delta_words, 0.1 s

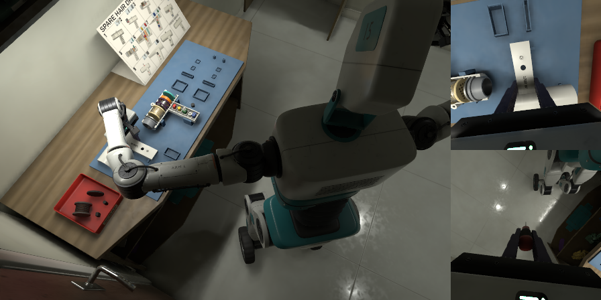R 597 801 713, 0 100 0, -100 0 1, 29. L -371 1058 540, 0 100 0, -45 0 -89, 44. Base. Camera 1091, 0 90 44, 100 0 0

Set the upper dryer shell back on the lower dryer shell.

R right 0 close 29 L left 1 up 12 away 1 tipaway 0 close 10 B500500500
